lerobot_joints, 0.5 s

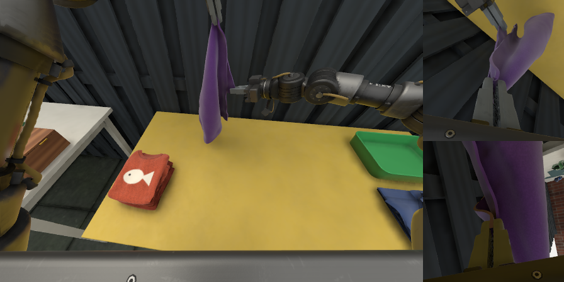R joints 96 44 -100 103 -13 -3 94, 656 -92 1115, 53 78 -34, -83 56 0, 3. L joints 136 -16 -134 31 -67 67 164, 646 -16 1341, 32 -28 -91, -20 91 -35, 4. Torso joints 727. Base. Camera 128 0 1419, 65 0 -76, 0 -100 0
{"right_j1.pos": 96.1, "right_j2.pos": 43.6, "right_j3.pos": -100.1, "right_j4.pos": 103.5, "right_j5.pos": -13.4, "right_j6.pos": -2.6, "right_j7.pos": 94.0, "right_grip.pos": 2, "left_j1.pos": 136.1, "left_j2.pos": -16.0, "left_j3.pos": -133.7, "left_j4.pos": 30.5, "left_j5.pos": -67.4, "left_j6.pos": 67.4, "left_j7.pos": 164.3, "left_grip.pos": 4, "t1.pos": 727.3, "forward.pos": 0.0, "left.pos": 0.0, "turn_left.pos": 0.0}

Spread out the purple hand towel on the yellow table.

{"right_j1.pos": 98.4, "right_j2.pos": 45.3, "right_j3.pos": -100.2, "right_j4.pos": 103.4, "right_j5.pos": -16.2, "right_j6.pos": 1.6, "right_j7.pos": 93.2, "right_grip.pos": 0, "left_j1.pos": 136.5, "left_j2.pos": -15.6, "left_j3.pos": -134.6, "left_j4.pos": 32.1, "left_j5.pos": -64.4, "left_j6.pos": 67.2, "left_j7.pos": 159.4, "left_grip.pos": 0, "t1.pos": 727.3, "forward.pos": 0.0, "left.pos": 0.0, "turn_left.pos": 0.0}
